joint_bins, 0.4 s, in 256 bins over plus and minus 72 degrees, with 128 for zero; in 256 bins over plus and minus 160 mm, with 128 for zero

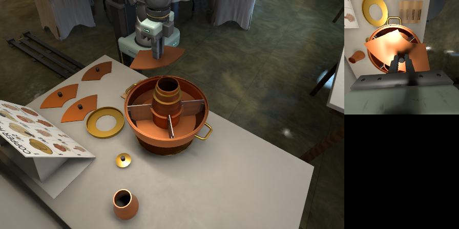R joints 65 14 21 90 -5 77 -48, 368 -351 1050, 0 1 -100, -9 100 1, 17. Torso joints 408. Base. Camera 709 -803 1456, -31 53 -79, 82 57 6

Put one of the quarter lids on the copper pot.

115 151 134 91 117 144 106 0 128 128 128 128
